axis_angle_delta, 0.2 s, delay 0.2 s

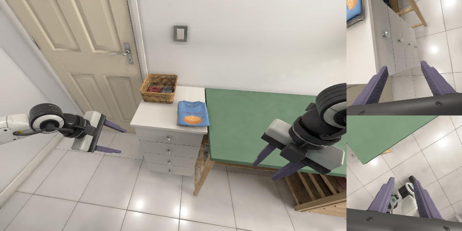R 314 -292 942, -1 0 -100, -74 -68 1, 46. L 457 228 880, 32 -36 -88, -92 12 -38, 77. Base. Head 0 45. Camera 151 0 1340, 71 0 -71, 0 -100 0

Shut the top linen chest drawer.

done
